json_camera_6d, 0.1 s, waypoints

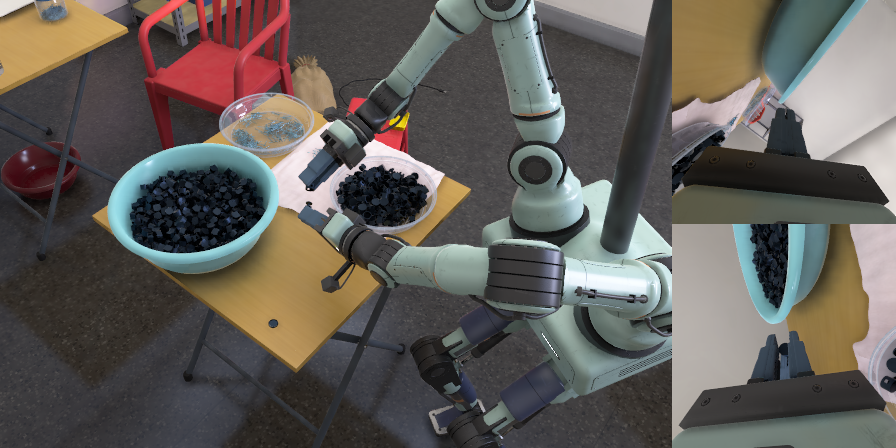R -52 -87 1231, -70 72 -3, 33 35 88, 17. L -54 -16 1198, -66 -37 65, -45 -49 -74, 1. Camera 975, 0 -69 -72
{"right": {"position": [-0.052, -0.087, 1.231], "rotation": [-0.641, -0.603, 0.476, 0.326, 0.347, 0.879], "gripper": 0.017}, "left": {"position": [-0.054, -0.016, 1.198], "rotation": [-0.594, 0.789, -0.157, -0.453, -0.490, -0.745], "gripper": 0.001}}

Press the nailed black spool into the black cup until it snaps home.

{"right": {"position": [-0.052, -0.087, 1.231], "rotation": [-0.641, -0.603, 0.475, 0.326, 0.347, 0.879], "gripper": 0.000}, "left": {"position": [-0.054, -0.025, 1.202], "rotation": [-0.599, 0.784, -0.163, -0.450, -0.498, -0.742], "gripper": 0.000}}
